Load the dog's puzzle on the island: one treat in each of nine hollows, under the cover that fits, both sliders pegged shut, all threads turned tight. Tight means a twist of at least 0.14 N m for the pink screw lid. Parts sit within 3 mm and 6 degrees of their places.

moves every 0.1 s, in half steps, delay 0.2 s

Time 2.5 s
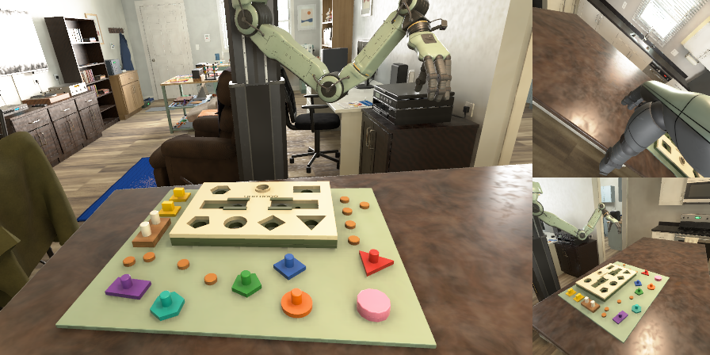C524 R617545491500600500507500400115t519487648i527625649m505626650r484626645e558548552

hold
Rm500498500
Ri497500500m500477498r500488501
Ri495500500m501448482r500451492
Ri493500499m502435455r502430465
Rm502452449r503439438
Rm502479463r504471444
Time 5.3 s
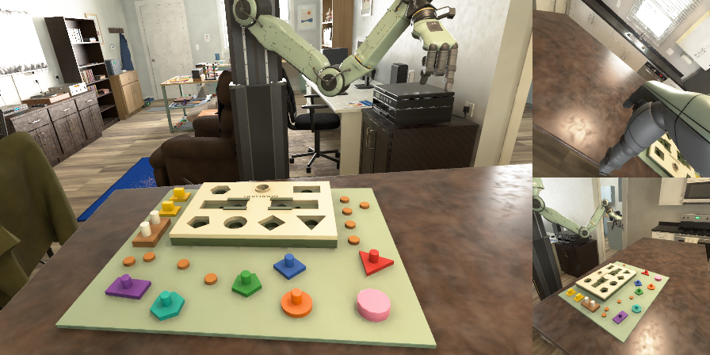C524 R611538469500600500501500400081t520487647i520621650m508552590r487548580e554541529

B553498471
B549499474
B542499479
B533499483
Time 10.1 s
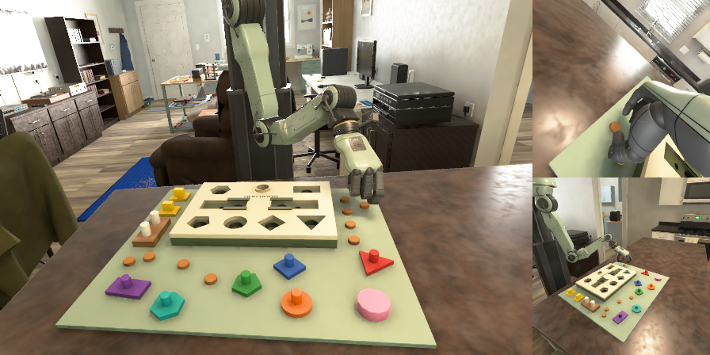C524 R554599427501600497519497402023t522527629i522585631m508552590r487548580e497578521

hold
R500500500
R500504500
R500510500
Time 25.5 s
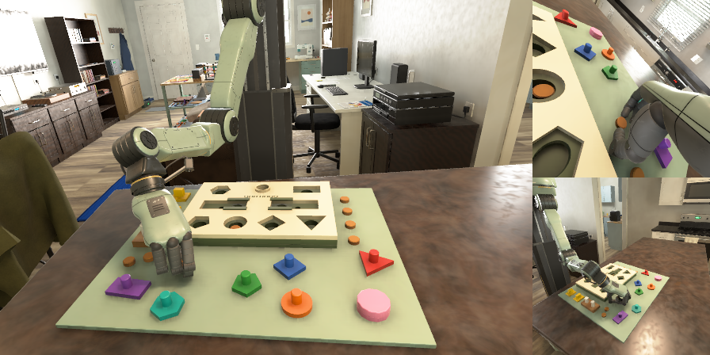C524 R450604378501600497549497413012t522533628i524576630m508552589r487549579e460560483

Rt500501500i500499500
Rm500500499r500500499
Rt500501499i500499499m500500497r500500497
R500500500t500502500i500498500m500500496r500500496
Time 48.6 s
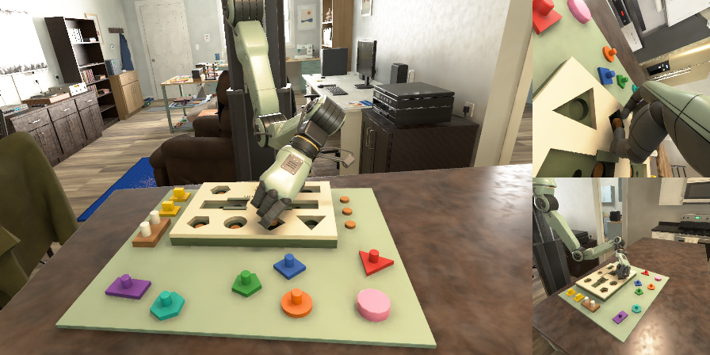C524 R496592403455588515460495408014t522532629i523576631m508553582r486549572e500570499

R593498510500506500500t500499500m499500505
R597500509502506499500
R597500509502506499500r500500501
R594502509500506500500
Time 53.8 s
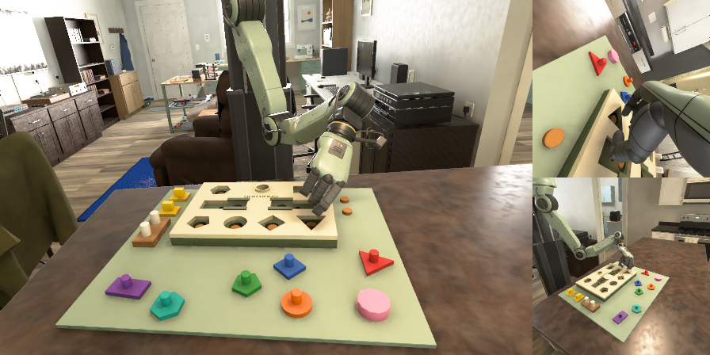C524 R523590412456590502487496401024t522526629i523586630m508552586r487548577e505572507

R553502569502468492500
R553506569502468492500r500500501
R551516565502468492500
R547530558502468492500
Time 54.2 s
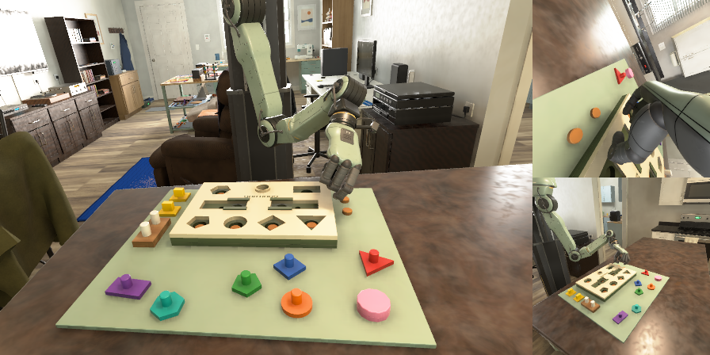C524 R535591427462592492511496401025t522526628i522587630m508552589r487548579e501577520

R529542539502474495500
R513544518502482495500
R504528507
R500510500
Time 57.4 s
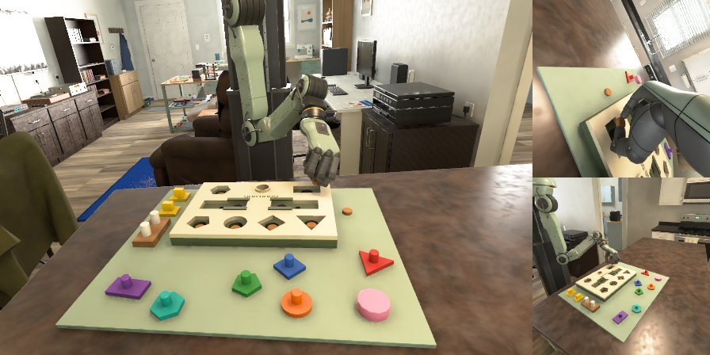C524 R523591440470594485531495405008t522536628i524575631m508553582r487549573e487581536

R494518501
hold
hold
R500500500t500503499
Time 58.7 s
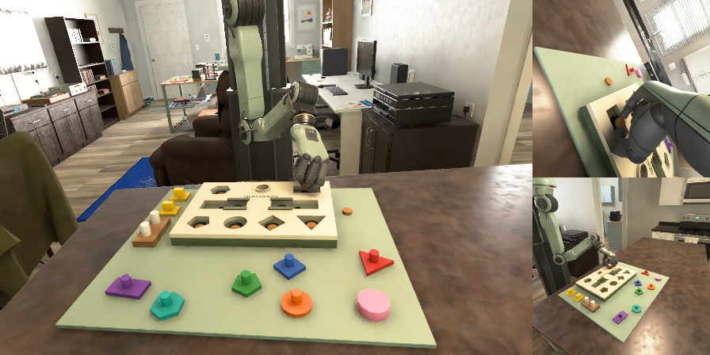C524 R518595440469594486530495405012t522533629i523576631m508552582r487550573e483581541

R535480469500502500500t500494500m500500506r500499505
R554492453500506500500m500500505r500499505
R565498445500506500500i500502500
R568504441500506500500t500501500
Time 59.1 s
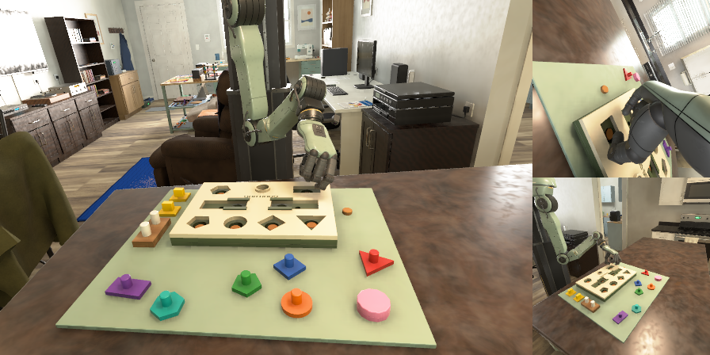C524 R526591434468594486528495404025t522525629i522586630m508552588r487549578e490580531

R562516447500508500500m500500501
R552530457499506498500
R531538473499504498500
R514538488499504498500
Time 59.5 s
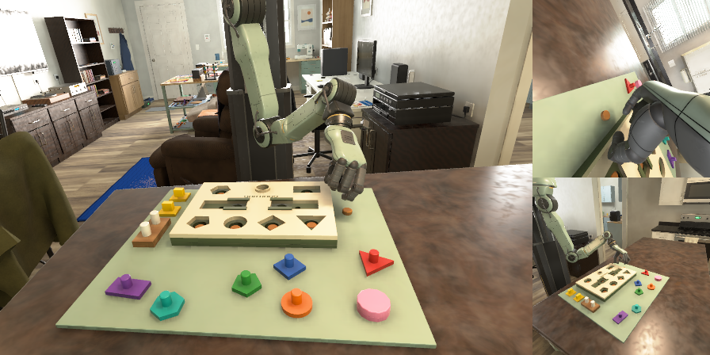C524 R539594422467594489523496403024t522526629i523587630m508552589r487548579e500577519

R502524496
R498508501
hold
hold
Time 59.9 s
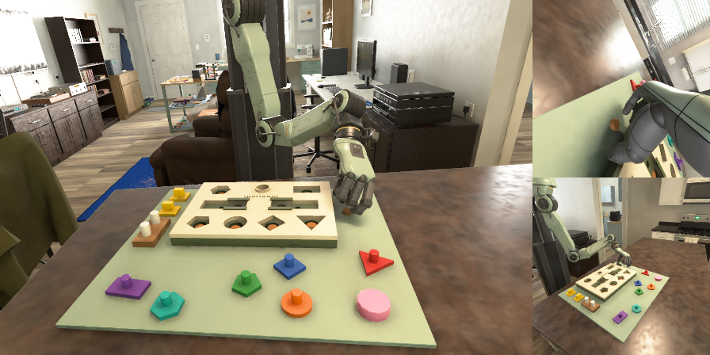C524 R541600421467594489521496402024t522526629i523587630m508552590r487548579e500577519

R500508500t501502500i500499500
R499516498t500505500i500496501
R499518498
R500516500i500495500
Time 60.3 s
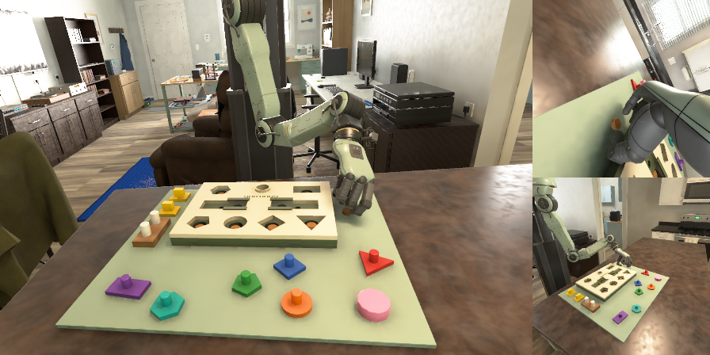C524 R541602421468594489521496402022t522528629i523586630m508552590r487548579e500577520

R500512500t500502500i501495500
R500508500i501495500
Rt501502500i501495500
R500508500t501503500i501495500
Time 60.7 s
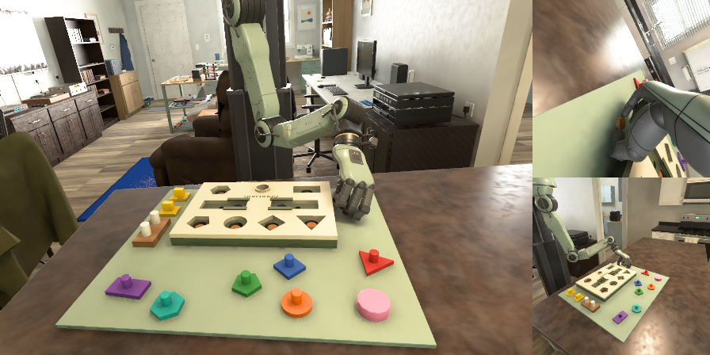C524 R541604421468594489521495402016t522531629i523580631m508552590r487548579e499577520

Rt501504500i501495500
Ri500495500
Rt500503500i500495500
Rt500503500i501494500
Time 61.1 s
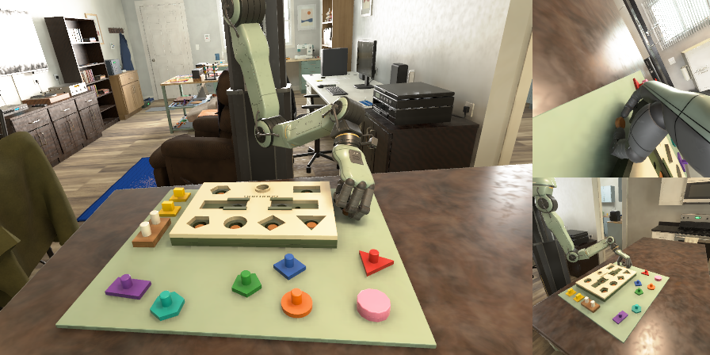C524 R541604420468594488521495402012t522534629i523578631m508552590r487548579e499577520

Rt500503500
Rt500501500i501494499
Rt500500499i500497498m500500499
Rm500500496r500500497
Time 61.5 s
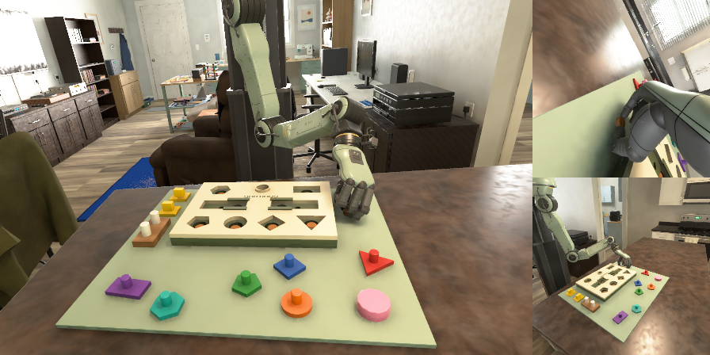C524 R541603420468594488521495402009t522537629i523576631m508552590r487548579e499577520

Rt501501499i501497499r500500496
Rm500500496
Rm500500496r500500497
hold
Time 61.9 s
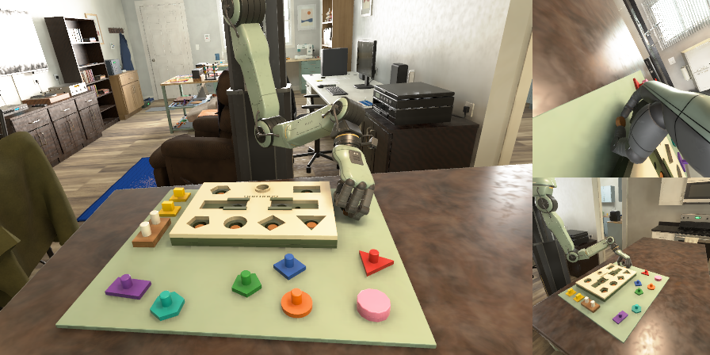C524 R541604420468594488521495402009t522537628i524576630m508552586r487548576e499577520

Rt500501500m500500497r500501498
R500504504r500501498
R498486505
R494464506
R480440509
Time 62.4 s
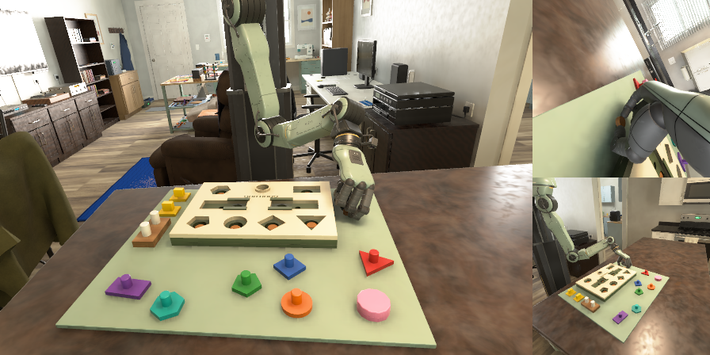C524 R541604420468594488521495402009t523537628i524576630m508552582r487549573e499577520

R461432517
R440442527m500500501
R423458534
R415476537
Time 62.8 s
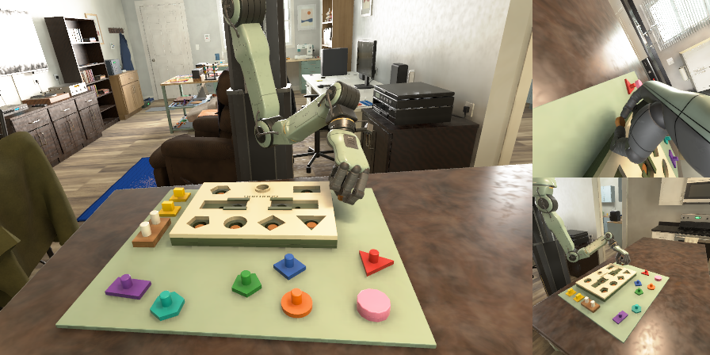C524 R537592423468594488521495402008t523536628i524575630m508552581r487549572e499577520

R412488539501500502500
R410496540
R411500541t500502499i500498499
R413502540m500500499
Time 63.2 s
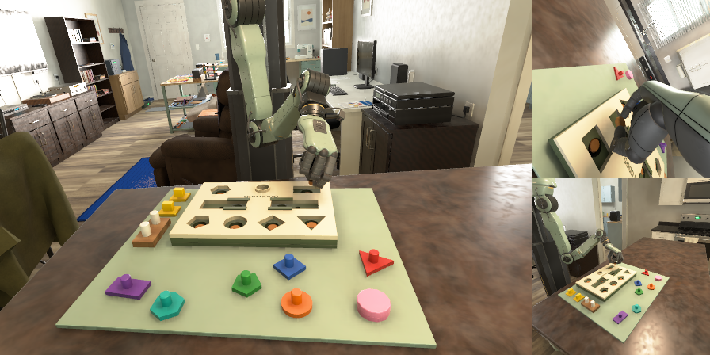C524 R516586432468594488522495403008t522536628i524574630m508552582r487549572e488580531

R412502539
R419512536i500498500
R433522531
R458530519
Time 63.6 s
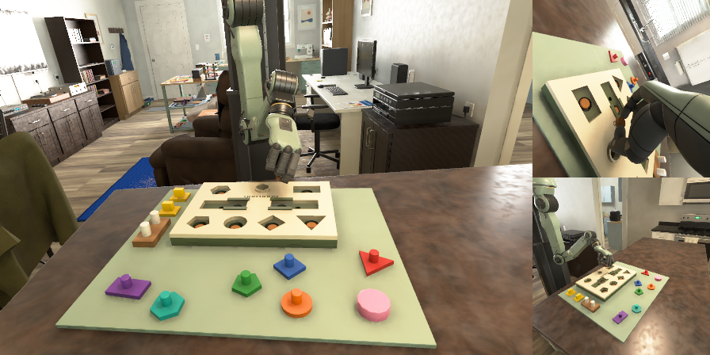C524 R497586441468594488522495403008t522537628i524574630m508552581r487549572e482581545

R483532507
R496520500
R500508500
Rm500500501
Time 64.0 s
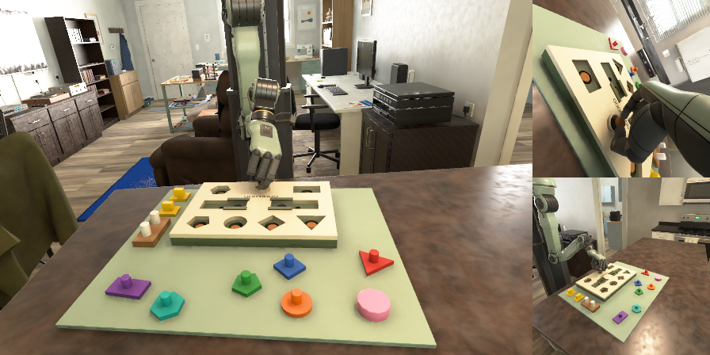C524 R489592444468594488522495402007t522537628i524574631m508552581r487549572e480581552

hold
hold
Rt500501500i500499500m500500499
Rt500499500i500501500m500500499
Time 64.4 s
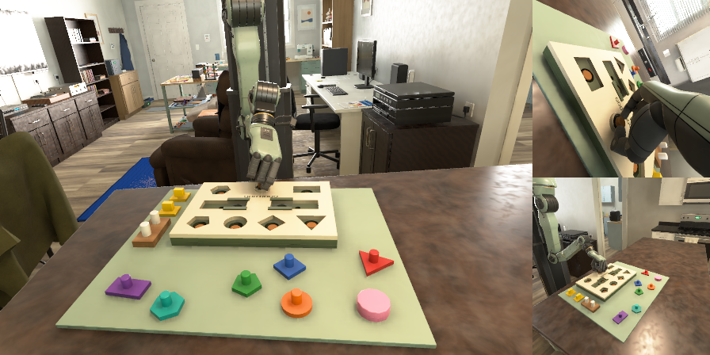C524 R489593444467594489522496402007t522537628i524574631m508552582r487549572e480580553

R499498498500502500500
Rt500499500i500501500
R500500500t500498500i500501500
R500498500t500496500i500503500
R500480500t500493501i499508499m500500503r500500502
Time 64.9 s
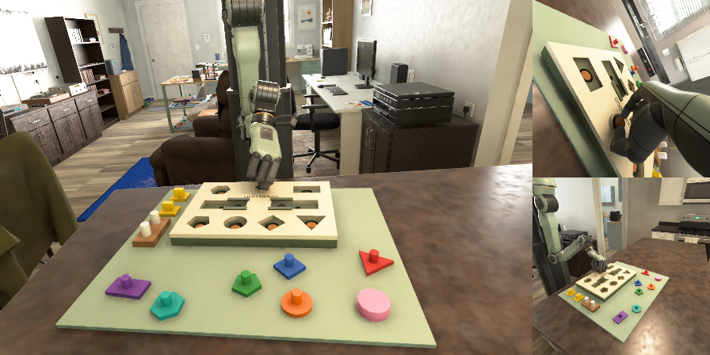C524 R489593444467594489521496402010t522535628i524576631m508552581r487549572e480580552

R500462500500498500500t500494500m500500505r500499505
R501456502t500497500m500500506r500499505
R500456500m500500505r500500504
R500472500r500500503
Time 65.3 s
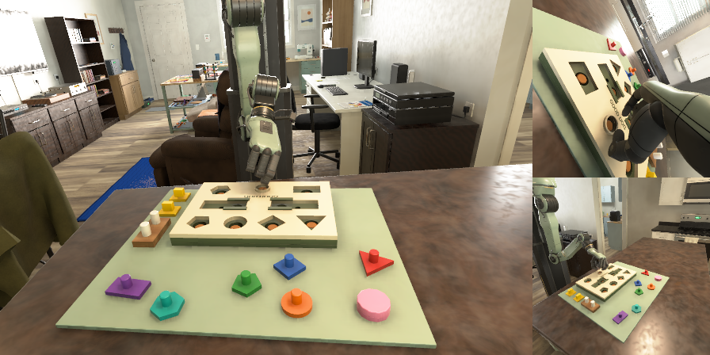C524 R489587444467594488522495402020t522529628i523583630m508552585r487549576e481581550

Rm500500502
hold
hold
Rt505503502i500504503m500500501
Rt531518504i499525509m499499518r500499508
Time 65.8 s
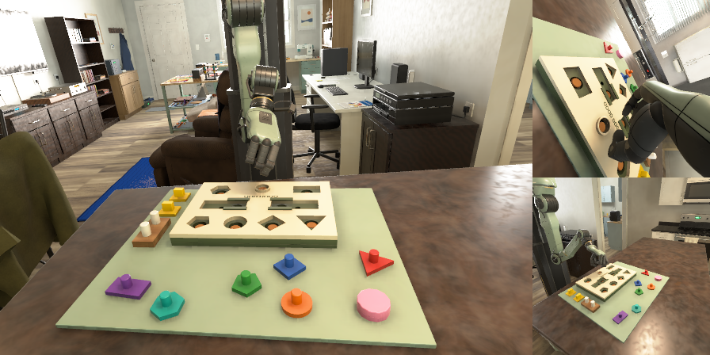C524 R489582444467594489522496402020t522529628i523584630m508552589r487548580e482581546

Rt552541495i501557505m497534554r498510539
Rt553561477i505571491m497597553r494559563
Rt527570462i509555483m499622517r492611538
Rt494561462i511532480m501593484r493610501
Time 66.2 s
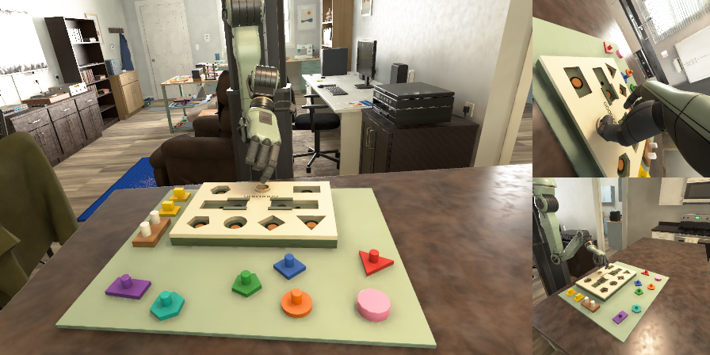C524 R489583444467594489522496402022t564554631i522624640m506564629r486549605e482581546

Rt487535476i508513489m501540478
R500500500t494510493i503501500m500508493r499521485
Rt499491508i493473522m499477513r500495504
Rt493475515i489434535m499420518r502447521
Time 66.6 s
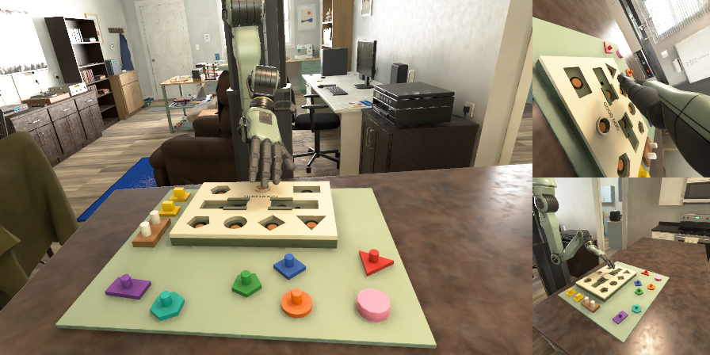C524 R489583444467594489522496402032t574622589i534669619m506677629r478668623e482581546

Rt478459515i491404526m501386481r506395499
Rt464448503i497418509m503406450r508395455
Rt465456494i500454498m502455449r507437442
Rt476471491i500487497r503482461
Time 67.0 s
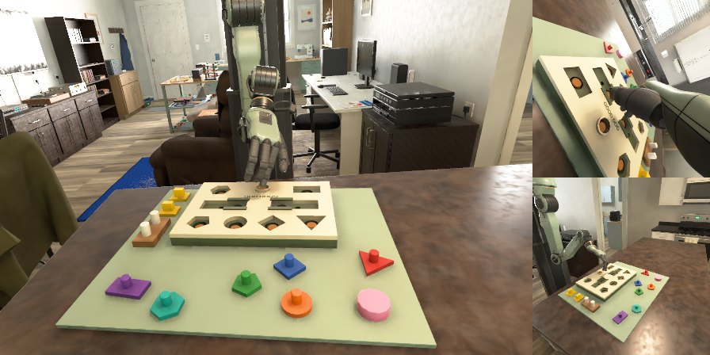C524 R489583444467594489522496402000t553583606i522577654m506562619r484565624e482581546

Rt488488496i500496499m501497492
Rt493498495i501495499m500500494r500499493
R500500500502500492500t498499498r500501494
R500502504507500480500t498499498i500497499m500501497
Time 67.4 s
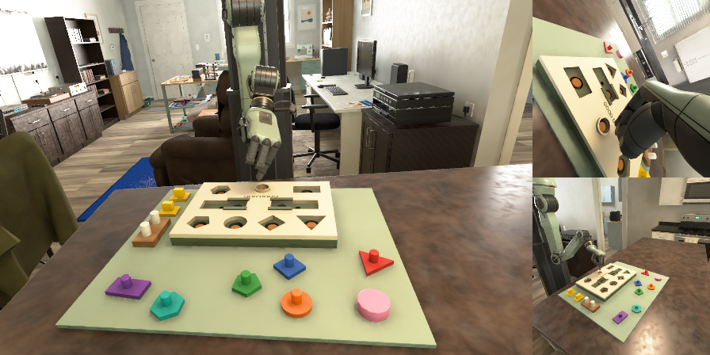C524 R489583444467594489522496402000t530554599i523561650m508552594r487547586e482581546

R498508504509502472500t498500498
R495516503510502469500
R494522501511500471500
R495524498510500473500
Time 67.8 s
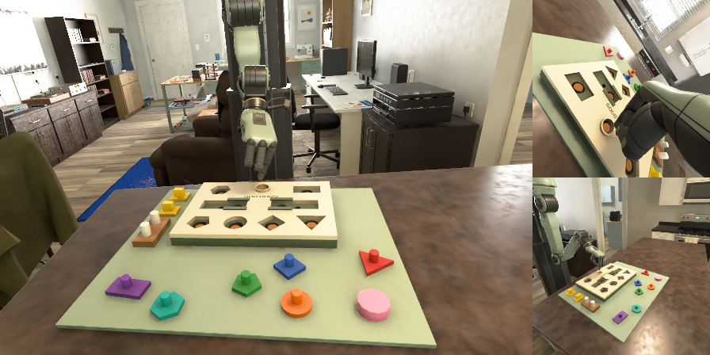C524 R489585445486599495520498402000t527552597i523557649m508553590r486549580e483581544

R496520498507502480500
hold
hold
hold
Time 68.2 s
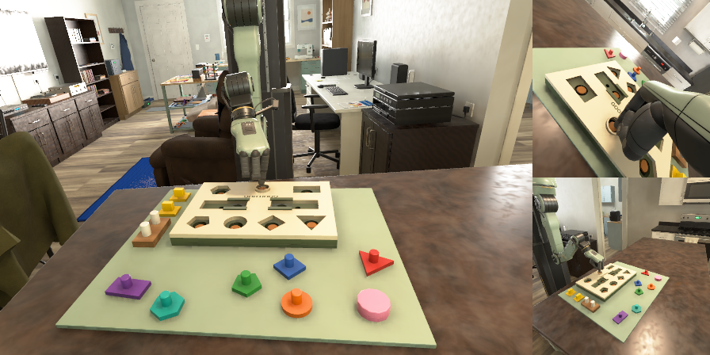C524 R489589445500600500520500402000t527553597i523557649m508553590r486549580e483581544

R501504502
R501510502
R503510501
R501508502
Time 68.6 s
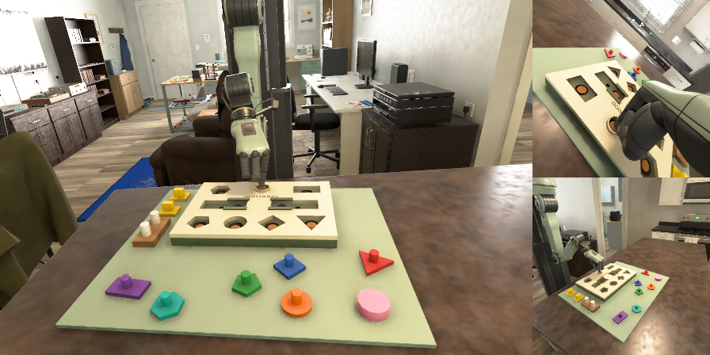C524 R489589445500600500520500402000t527553597i523557649m508553590r486549580e483581544

R500506500
R500506500
hold
hold
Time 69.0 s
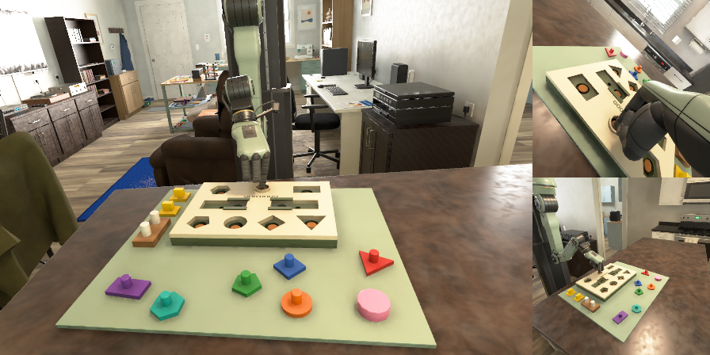C524 R490591445500600500520500402000t527553597i523557649m508553590r486549580e483581546

R499502498
R500502496
R500502496i500502501
R500502496
R501500497
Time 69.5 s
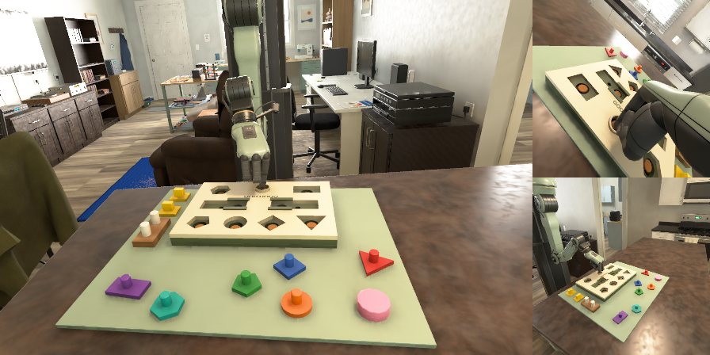C524 R490591445500600500520500402000t527553597i523557649m508553590r486549580e483581545

R500496500
R500486500i499501500
R500480500
R500480500i500499500
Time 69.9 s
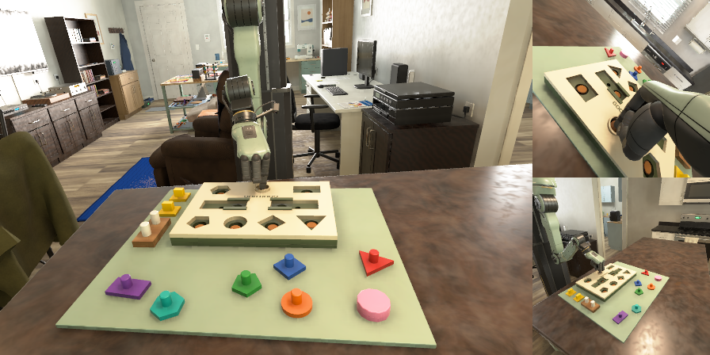C524 R490590445500600500520500402000t527553596i523558649m508553590r486549580e483581544

R500486500i500499500
R500492500
hold
hold
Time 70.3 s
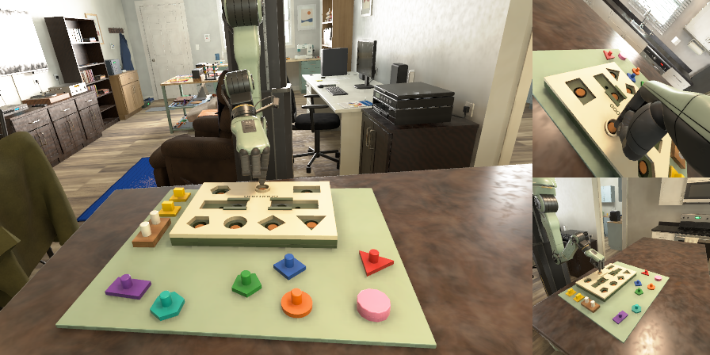C524 R490587445500600500519500402000t527553596i523558649m508553590r486549580e483581542

hold
R490490490
R478480473
R463484454
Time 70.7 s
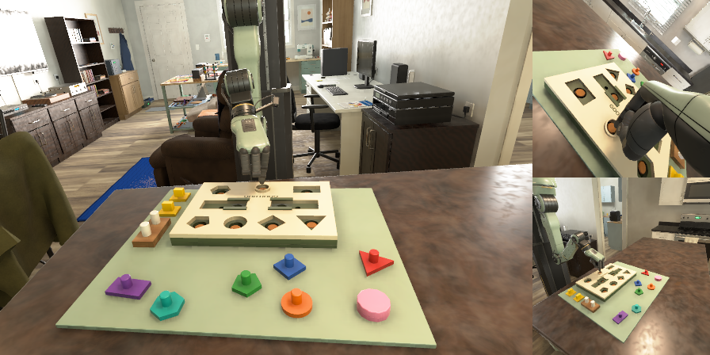C524 R489586444500600500519500402000t527553596i523558649m508553590r486549580e483581540

R449496439
R444506433
R447514438
R463526459
